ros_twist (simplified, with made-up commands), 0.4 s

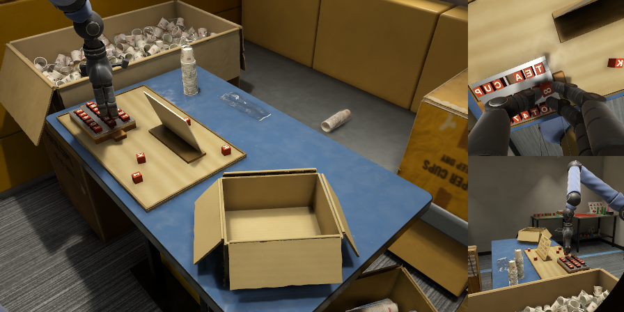R 541 -571 844, -1 -1 -100, -90 -44 1, 10, tips 0 -18 176, 15 20 179, -15 10 175. Base. Camera -432 -1117 1492, 77 13 -62, 16 -99 0

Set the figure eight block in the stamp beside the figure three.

twist: {linear: {x: 0.060, y: 0.130, z: 0.002}, angular: {x: 0.02, y: 0.08, z: -1.34}}
gripper: {position: 0.000}
thumb: {thumb_x: 0.000, thumb_y: 0.000, thumb_z: 0.000}
index: {index_x: 0.000, index_y: 0.000, index_z: 0.000}
middle: {middle_x: 0.000, middle_y: 0.000, middle_z: 0.000}
cmd_vel: {linear: {x: 0.000, y: 0.000}, angular: {z: 0.000}}
